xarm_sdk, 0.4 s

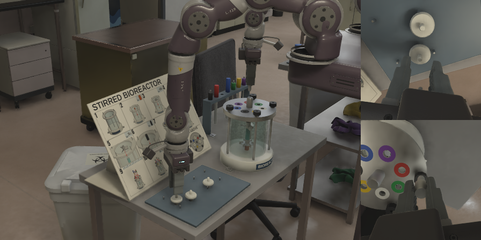R 385 -43 272, 1 -1 -100, 62 -79 1, 17. L 333 411 70, 1 0 -100, -86 51 0, 29. Base. Camera -426 1274 782, 60 -69 -40, -76 -65 0
right.set_servo_cartesian([385.2, -42.5, 272.5, 179.4, -0.2, 38.2])
right.set_gripper_position(153)
left.set_servo_cartesian([332.8, 411.4, 70.5, -179.8, 0.4, -120.4])
left.set_gripper_position(262)
base.move(0.0, 0.0, 0.0)

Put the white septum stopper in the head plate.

right.set_servo_cartesian([310.6, 0.3, 261.8, 179.7, 0.2, 35.2])
right.set_gripper_position(0)
left.set_servo_cartesian([332.9, 411.2, 70.5, -179.8, 0.4, -120.4])
base.move(0.0, -0.1, 0.0)
